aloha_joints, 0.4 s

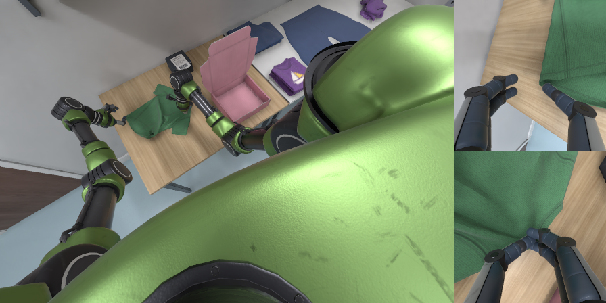R joints -9 21 86 20 -109 56, 626 -131 818, 39 -16 -91, 63 -67 39, 0, tips 0 0 143, 12 3 145, -12 2 145. L joints 6 40 55 23 -102 -5, 768 198 851, 58 -33 -74, -81 -21 -54, 40, tips 0 29 146, 12 -28 147, -12 -28 146. Torso joints 583. Base. Camera 78 -29 1560, 26 -18 -95, -56 -83 0
[0.108, 0.701, 0.965, 0.400, -1.773, -0.087, 0.31, 0.000, 0.029, 0.146, 0.012, -0.028, 0.147, -0.012, -0.028, 0.146, -0.153, 0.362, 1.502, 0.348, -1.903, 0.985, 0.00, 0.000, 0.000, 0.143, 0.012, 0.003, 0.145, -0.012, 0.002, 0.145, 0.583, 0.000, 0.000, 0.000]

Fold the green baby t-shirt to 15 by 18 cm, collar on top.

[0.135, 0.694, 1.030, 0.431, -1.841, -0.042, 0.32, 0.000, 0.029, 0.146, 0.012, -0.028, 0.147, -0.012, -0.028, 0.146, -0.153, 0.362, 1.501, 0.348, -1.902, 0.985, 0.00, 0.000, 0.018, 0.131, 0.012, -0.012, 0.137, -0.012, -0.014, 0.137, 0.583, 0.000, 0.000, 0.000]
